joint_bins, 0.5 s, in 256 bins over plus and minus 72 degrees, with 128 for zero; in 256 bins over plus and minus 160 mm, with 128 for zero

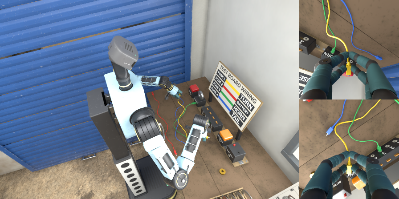R joints 7 34 -27 123 35 -95 -13, 401 -165 928, 20 15 -97, 57 78 24, 0, tips 19 -5 131, 19 6 131, -19 11 131, -19 -11 131. L joints -1 46 -28 126 18 -76 -18, 438 231 919, 50 1 -86, -39 89 -22, 0, tips 19 6 131, 19 -7 131, -19 -12 131, -19 11 131. Torso joints 805. Base. Camera 11 -684 1922, 15 69 -71, 93 -34 -14

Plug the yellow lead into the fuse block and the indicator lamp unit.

129 136 126 102 150 155 71 0 128 128 128 128 128 129 128 128 128 128 128 128 164 89 98 88 137 104 95 0 128 128 128 128 128 128 128 128 128 128 128 128 128 128 128 128
